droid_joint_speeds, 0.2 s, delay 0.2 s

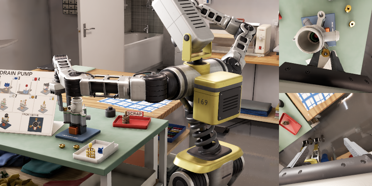R joints 145 62 -112 95 -63 115 -146, 370 -350 360, 0 0 -100, 0 -100 0, 110. L joints 88 37 -80 62 -93 98 -154, 560 277 135, -3 -3 -100, -1 100 -3, 31. Torso joints 444. Base. Camera -962 1222 704, 71 -65 -27, -68 -74 0

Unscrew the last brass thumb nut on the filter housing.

[0.00, 0.00, 0.00, 0.00, 0.00, 0.00, 0.00, 0.00, 0.00, 0.00, 0.00, 0.00, 0.00, 0.00, 0.00, 1.00, 0.000, 0.000, 0.000, 0.00]
